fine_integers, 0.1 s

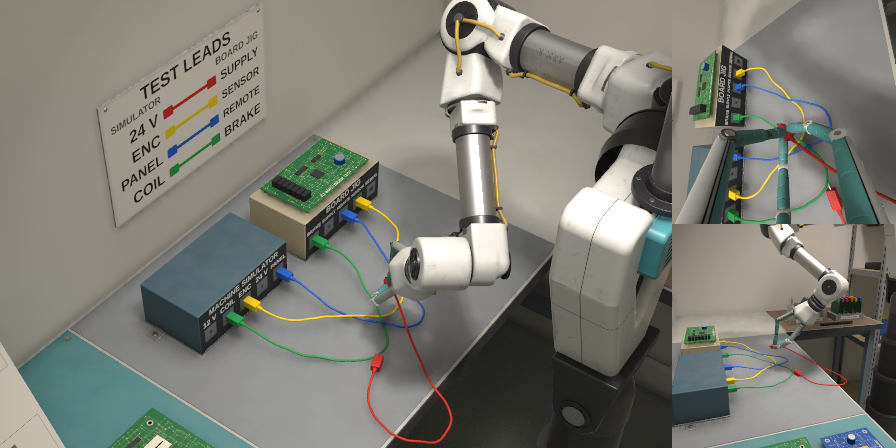R 424 -148 81, 51 -41 -76, -59 48 -65, 6, tips 0 -3 196, 11 5 200, -12 6 199. Base. Camera -284 1001 1407, 44 -61 -66, -81 -59 1
42444,-14838,8095,-11616,24240,-8980,585,0,-309,19646,1083,480,19974,-1179,558,19934,0,0,0

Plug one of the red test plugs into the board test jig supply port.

47396,-18602,7985,-14069,21612,-8695,2202,0,628,19285,-2262,-593,18371,2121,-455,18433,-2,-9,1
